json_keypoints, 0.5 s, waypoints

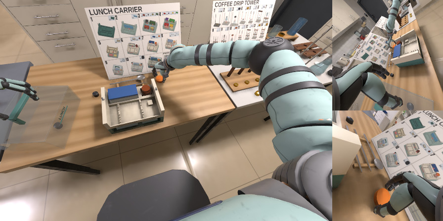R 656 -154 19, 0 0 -100, 86 50 0, 50, tips 13 7 105, 18 70 105, 4 70 105. L 450 282 212, 0 0 -100, -67 74 0, 61, tips 13 -3 104, 18 -76 105, 3 -76 106. Base. Camera 181 -22 509, 47 -19 -86, -28 -96 6
{"right": {"points": [656.3, -153.7, 139.0, 625.7, -171.3, 19.1, 686.2, -136.0, 18.9], "thumb": [13.0, 7.2, 104.7], "index": [17.9, 70.0, 105.2], "middle": [3.8, 69.7, 105.0]}, "left": {"points": [449.5, 282.8, 332.5, 422.4, 312.2, 212.4, 476.7, 252.6, 212.6], "thumb": [12.9, -2.8, 104.4], "index": [18.1, -75.9, 105.4], "middle": [3.4, -76.2, 105.5]}, "base": [0.0, 0.0, 0.000]}

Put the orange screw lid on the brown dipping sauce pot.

{"right": {"points": [656.6, -153.8, 134.7, 632.3, -167.9, 14.8, 680.4, -139.8, 14.7], "thumb": [13.1, 11.8, 104.7], "index": [17.9, 60.7, 105.3], "middle": [3.8, 60.5, 105.0]}, "left": {"points": [449.6, 282.9, 332.6, 422.5, 312.1, 212.5, 476.7, 252.6, 212.7], "thumb": [12.9, -3.2, 104.5], "index": [18.1, -76.2, 105.4], "middle": [3.4, -76.4, 105.5]}, "base": [-0.1, 0.0, 0.000]}
